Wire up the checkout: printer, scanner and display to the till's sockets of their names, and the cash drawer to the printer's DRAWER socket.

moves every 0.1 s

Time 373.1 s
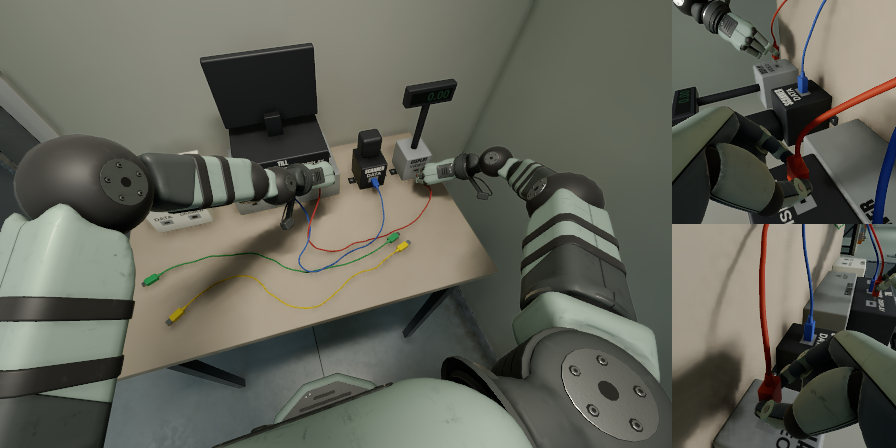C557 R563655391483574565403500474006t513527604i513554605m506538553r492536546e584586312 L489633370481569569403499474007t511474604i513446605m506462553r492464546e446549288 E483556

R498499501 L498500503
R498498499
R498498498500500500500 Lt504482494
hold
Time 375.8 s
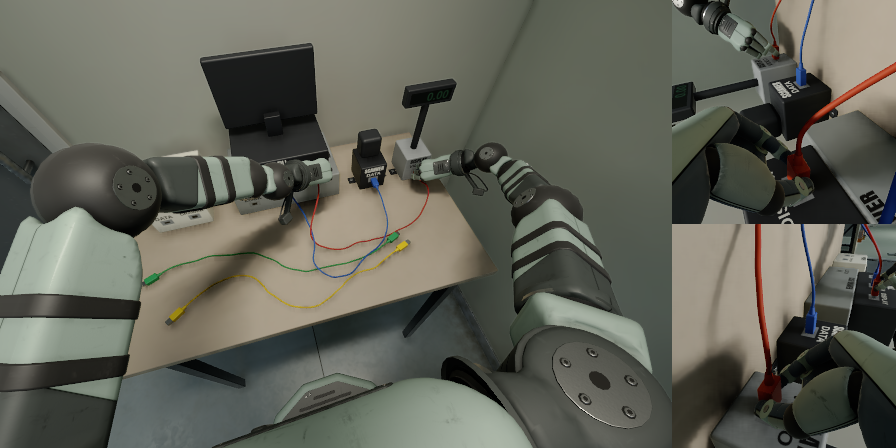C557 R562656395483575564404500474006t513527604i513554605m506538553r492536546e582592313 L487633374481569569403499474007t513474604i513446605m506462553r492464546e446551290 E483556

R497498503500496496500t502534482i507465480 L496498505497504504500t505465481i507533481
R496498505501494495500t503535481i507465479 L496498506496504505500i507534481
R496498505501494496500i507465479 L495498507497504505500t504464480i507534480
R495499506501495496500 L495499507498504505500t503465481
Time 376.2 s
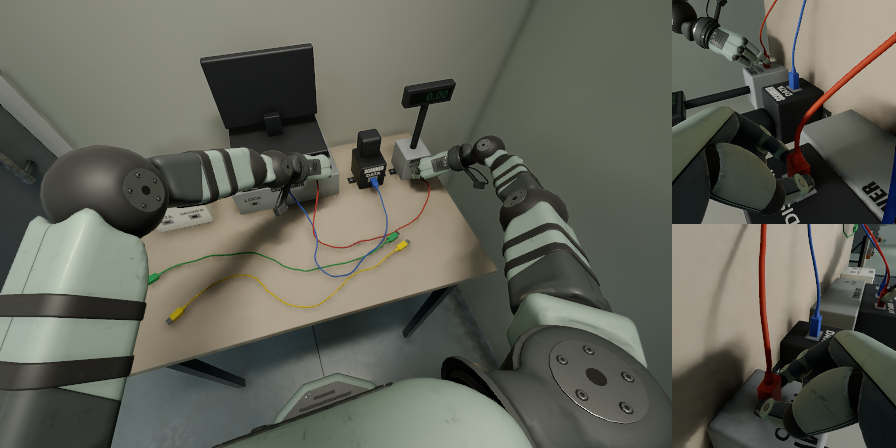C556 R562655397482575563406506467005t514528604i513553605m506538553r492536547e578595314 L487633376481572567402492480005t515472604i513447605m506462553r492464547e447552291 E483556

R495499506502496496500 L495500507499504504500r500500499
R495499506502496497500 L495500508499503504500
R494500507501497497500 L494500508499502503500
L494501508
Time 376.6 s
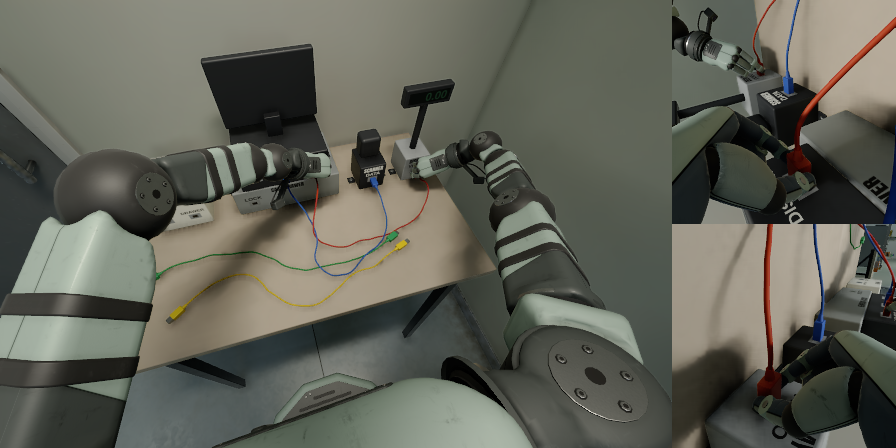C556 R561655399483576563408511462005t517528604i513554605m506538553r492536547e574596316 L486633378481572566402487486005t517472604i513447605m506462553r492464547e448554292 E483556

Rt501535480i507466481r500500499
R495500506
Lt499466481
R495500505 L494501507
R496500503501503502500 L496500504502497498500
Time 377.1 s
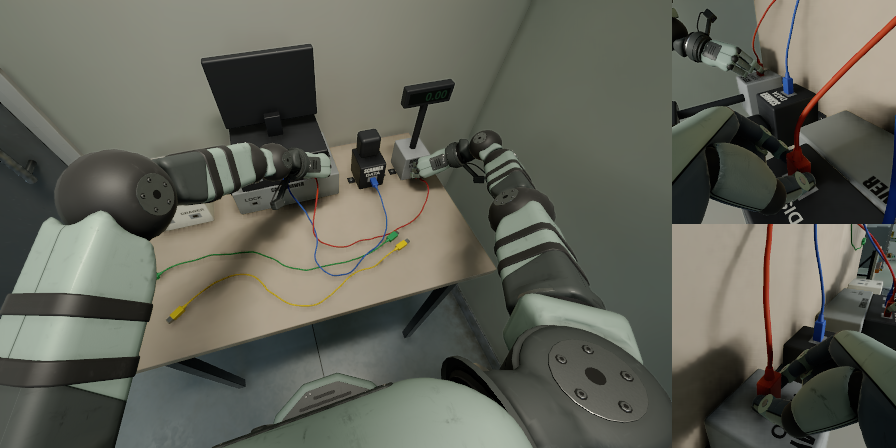C556 R561655399483576563408511462005t518528604i513554605m506538553r492536546e574596316 L486633378481572566402487486005t517472604i513446605m506462553r492464546e448554292 E483556

R498499499500505504500 L498500501502495496500
R498499496500506505500e509501496 L499499498502494496500
R498498495500505505500 L500498496502495496500
R498498495
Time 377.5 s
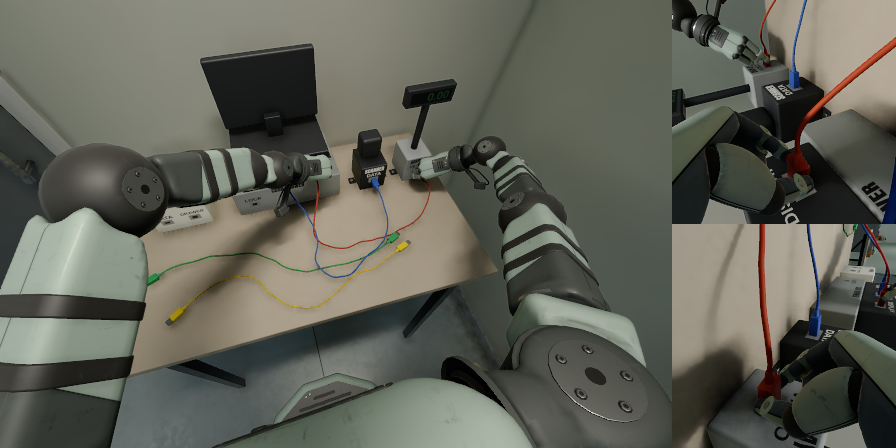C557 R562655396483575563405505468005t515528604i513554605m506538553r492536546e578596313 L487633375480572567403493479005t514472604i513446605m506462553r492464546e447551289 E483556

R498498496500501502500
hold
Rt504535480
hold
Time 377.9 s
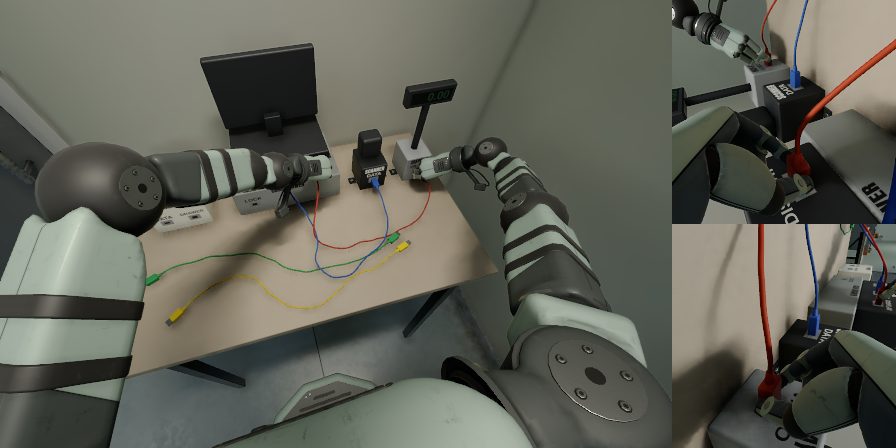C557 R562655395482575563405504469005t515528604i513554605m506538553r492536546e579596312 L487633375480572567403494478005t514472604i513446605m506462553r492464546e447551289 E483556

Re501496501
Re503492502
Rt504531484i506470485 Lt501470485i506531484
R498497496t501514495i502486496e502494502 Lt500486495i502514495
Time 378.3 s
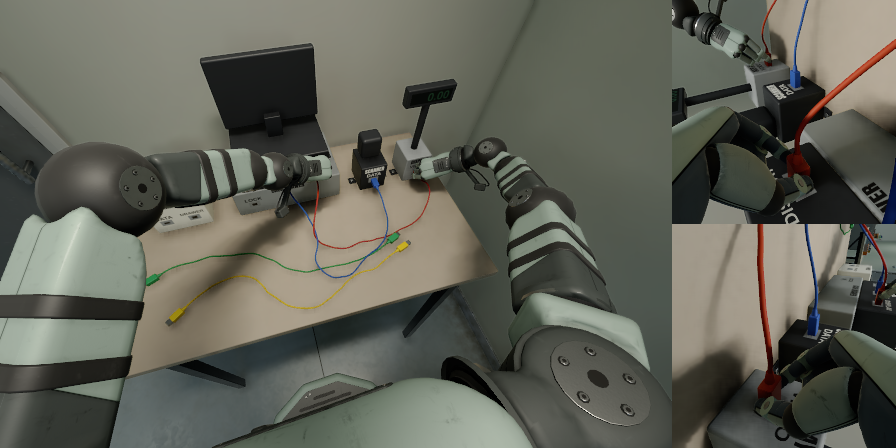C557 R562655395482575563405504469005t515528604i513554605m506538553r492536546e580593312 L487633375480572567403494478006t514473604i513446605m506462553r492464546e447551289 E483556

Rt499500500i500501500 Lt500501500i501500500
Rt500499500 Li500499500
Ri500501500
Rt500500499 Lt500500499i500499500
Rt500499500i500502500 Lt499501500i500499500
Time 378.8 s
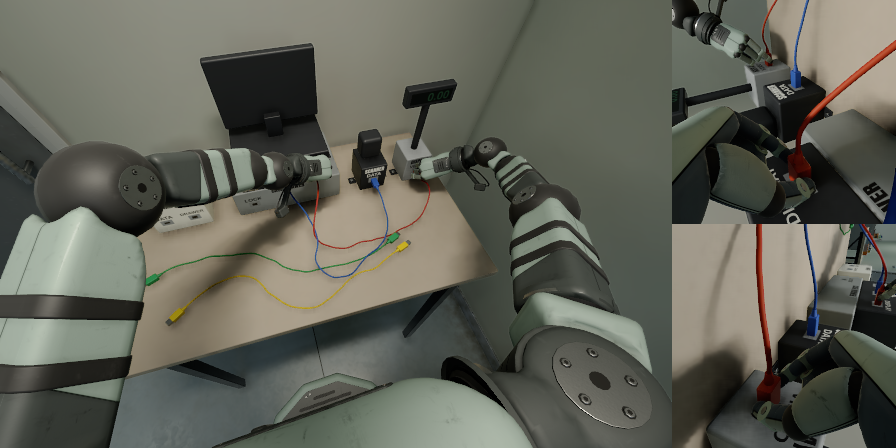C557 R562655395482575563405504469010t515525604i512556605m506538553r492536546e581592312 L487633375480572567403494478010t514475604i513444605m506462553r492464546e448551289 E483556

Rt499494500i500506500m500499502r500499502 Lt499506500i500494500m500501502r500501502
Rt499488500i500509500m500499505r500499504 Lt499512500i500490500m500501505r500501504
Rt498488500i500510500m500498506r500498507 Li500490500r500501504
Rt499492500i500506500m500499506 Li500494500m500500505r500501505
